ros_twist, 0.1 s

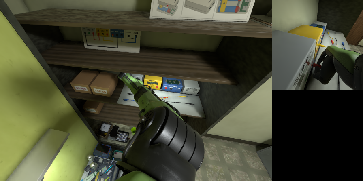R 378 -682 979, 15 -38 -91, -97 -24 -7, 1, tips 19 34 106, 19 55 108, 7 45 63, -10 43 55. Base. Head -63 45. Camera 87 -71 1610, 33 -63 -71, -89 -46 0

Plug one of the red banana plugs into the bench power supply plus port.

twist: {linear: {x: 0.004, y: -0.032, z: -0.017}, angular: {x: -0.02, y: -0.06, z: 0.07}}
gripper: {position: 0.000}
thumb: {thumb_x: 0.000, thumb_y: 0.000, thumb_z: 0.000}
index: {index_x: 0.000, index_y: 0.000, index_z: 0.000}
middle: {middle_x: 0.000, middle_y: 0.000, middle_z: 0.000}
ring: {ring_x: 0.000, ring_y: 0.000, ring_z: 0.000}
cmd_vel: {linear: {x: 0.000, y: 0.000}, angular: {z: 0.00}}
head: {pan: 0.00, tilt: 0.00}
